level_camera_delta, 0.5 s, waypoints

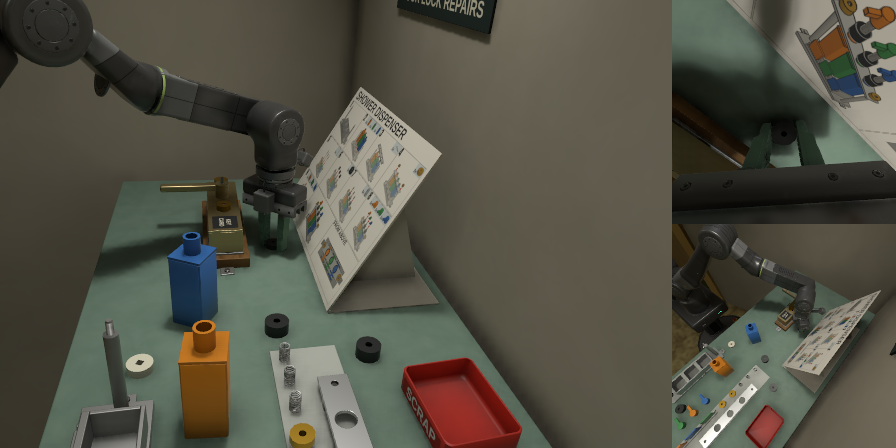R -83 483 869, 0 100 0, 88 0 -47, 27. Camera 498, 3 45 89, 100 -8 0

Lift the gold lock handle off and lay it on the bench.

R500482501500498499516
